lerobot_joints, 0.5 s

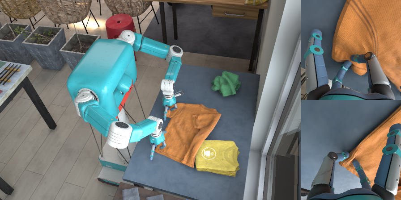R joints 97 55 -116 119 85 -51 89, 378 -216 13, 0 1 -100, 99 -14 0, 16, tips 0 -15 123, 96 0 108, 0 14 122, -93 0 112. L joints 62 28 -67 107 -114 95 81, 365 60 9, 0 -1 -100, 100 -10 0, 0, tips 0 8 118, 84 0 117, 0 -6 116, -84 0 118. Torso joints 412. Base. Camera 765 -1001 1369, -30 60 -74, 94 32 -12
{"right_j1.pos": 96.8, "right_j2.pos": 54.9, "right_j3.pos": -115.8, "right_j4.pos": 119.0, "right_j5.pos": 84.6, "right_j6.pos": -50.9, "right_j7.pos": 89.1, "right_grip.pos": 12, "right_thumb_x.pos": 0.0, "right_thumb_y.pos": -14.9, "right_thumb_z.pos": 123.2, "right_index_x.pos": 96.5, "right_index_y.pos": 0.0, "right_index_z.pos": 108.2, "right_middle_x.pos": 0.0, "right_middle_y.pos": 14.2, "right_middle_z.pos": 122.4, "right_ring_x.pos": -92.8, "right_ring_y.pos": 0.0, "right_ring_z.pos": 111.5, "left_j1.pos": 62.0, "left_j2.pos": 27.5, "left_j3.pos": -67.4, "left_j4.pos": 107.2, "left_j5.pos": -114.1, "left_j6.pos": 95.0, "left_j7.pos": 81.0, "left_grip.pos": 0, "left_thumb_x.pos": 0.0, "left_thumb_y.pos": 8.0, "left_thumb_z.pos": 117.5, "left_index_x.pos": 84.4, "left_index_y.pos": 0.0, "left_index_z.pos": 117.3, "left_middle_x.pos": 0.0, "left_middle_y.pos": -5.6, "left_middle_z.pos": 115.9, "left_ring_x.pos": -83.7, "left_ring_y.pos": 0.0, "left_ring_z.pos": 117.5, "t1.pos": 412.2, "forward.pos": 0.0, "left.pos": 0.0, "turn_left.pos": 0.0}

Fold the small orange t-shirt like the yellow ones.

{"right_j1.pos": 96.4, "right_j2.pos": 54.6, "right_j3.pos": -115.6, "right_j4.pos": 117.9, "right_j5.pos": 85.4, "right_j6.pos": -50.8, "right_j7.pos": 88.0, "right_grip.pos": 0, "right_thumb_x.pos": 0.0, "right_thumb_y.pos": -4.7, "right_thumb_z.pos": 123.5, "right_index_x.pos": 96.0, "right_index_y.pos": 0.0, "right_index_z.pos": 108.6, "right_middle_x.pos": 0.0, "right_middle_y.pos": 6.7, "right_middle_z.pos": 123.5, "right_ring_x.pos": -96.4, "right_ring_y.pos": 0.0, "right_ring_z.pos": 108.0, "left_j1.pos": 61.8, "left_j2.pos": 27.4, "left_j3.pos": -67.6, "left_j4.pos": 106.8, "left_j5.pos": -114.3, "left_j6.pos": 94.7, "left_j7.pos": 80.8, "left_grip.pos": 0, "left_thumb_x.pos": 0.0, "left_thumb_y.pos": -12.7, "left_thumb_z.pos": 103.2, "left_index_x.pos": 75.0, "left_index_y.pos": 0.0, "left_index_z.pos": 122.0, "left_middle_x.pos": 0.0, "left_middle_y.pos": 23.1, "left_middle_z.pos": 92.3, "left_ring_x.pos": -75.8, "left_ring_y.pos": 0.0, "left_ring_z.pos": 122.0, "t1.pos": 412.1, "forward.pos": -0.2, "left.pos": 0.0, "turn_left.pos": 0.0}
